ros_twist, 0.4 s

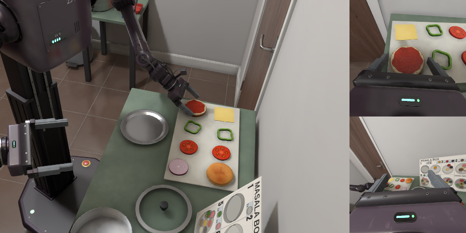R 425 -292 413, 63 77 -7, 75 -63 -20, 110. L 413 400 41, 75 26 -61, 32 -95 0, 110. Base. Camera 893 -634 1053, -34 63 -70, 83 55 9

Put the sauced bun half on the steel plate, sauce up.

right_twist: {linear: {x: -0.001, y: -0.001, z: 0.000}, angular: {x: 0.00, y: 0.00, z: 0.00}}
right_gripper: {position: 0.110}
left_twist: {linear: {x: 0.021, y: 0.007, z: -0.037}, angular: {x: 0.00, y: 0.00, z: 0.00}}
left_gripper: {position: 0.110}
cmd_vel: {linear: {x: 0.000, y: 0.000}, angular: {z: 0.000}}
